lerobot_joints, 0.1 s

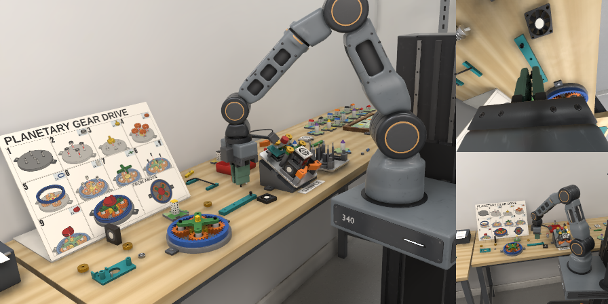R joints 48 17 119 -1 44 -40, 320 -287 74, 0 0 -100, 13 99 -1, 6. Torso joints 475. Base. Camera 1013 544 482, -59 -75 -29, -77 63 -7
{"j1.pos": 47.7, "j2.pos": 17.0, "j3.pos": 118.7, "j4.pos": -0.5, "j5.pos": 44.3, "j6.pos": -40.1, "grip.pos": 7, "t1.pos": 475.3, "forward.pos": 0.0, "left.pos": 0.0, "turn_left.pos": 0.0}

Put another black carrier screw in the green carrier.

{"j1.pos": 45.0, "j2.pos": 15.2, "j3.pos": 116.4, "j4.pos": -0.5, "j5.pos": 48.3, "j6.pos": -46.5, "grip.pos": 0, "t1.pos": 475.3, "forward.pos": 0.1, "left.pos": 0.0, "turn_left.pos": 0.0}
